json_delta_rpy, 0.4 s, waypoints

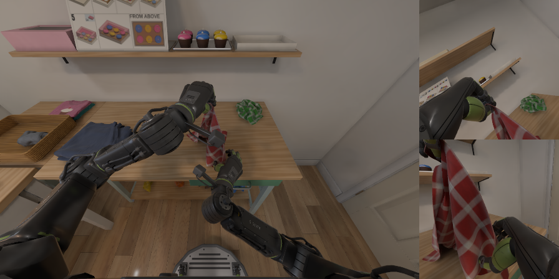R 439 -50 976, 77 23 -59, 50 -80 34, 48, tips 15 15 124, 21 79 125, 4 78 125, -13 79 122, -28 81 109. L 490 -4 1192, 69 -28 -67, -62 26 -74, 0, tips 13 -43 123, 22 -48 125, 5 -49 126, -12 -47 122, -28 -49 109. Base. Head 0 46. Camera 103 1 1430, 70 0 -72, 0 -100 0

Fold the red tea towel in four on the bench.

{"right": {"position": {"x": -15.5, "y": -6.9, "z": 3.5}, "thumb": {"thumb_x": -0.1, "thumb_y": 0.1, "thumb_z": 0.0}, "middle": {"middle_x": 0.0, "middle_y": 0.1, "middle_z": 0.0}, "ring": {"ring_x": 0.2, "ring_y": -0.4, "ring_z": -0.4}, "little": {"little_x": 0.6, "little_y": -0.8, "little_z": -0.7}}, "left": {"position": {"x": 0.2, "y": -0.1, "z": -0.1}, "thumb": {"thumb_x": 6.3, "thumb_y": -30.6, "thumb_z": -16.5}, "index": {"index_x": -3.6, "index_y": 18.4, "index_z": -8.6}, "middle": {"middle_x": 0.4, "middle_y": 11.8, "middle_z": -6.7}, "ring": {"ring_x": 0.0, "ring_y": -0.3, "ring_z": 0.0}, "little": {"little_x": 0.0, "little_y": -0.2, "little_z": 0.0}}, "base": {"forward": -0.1, "left": 0.1, "turn_left": 0.0}}
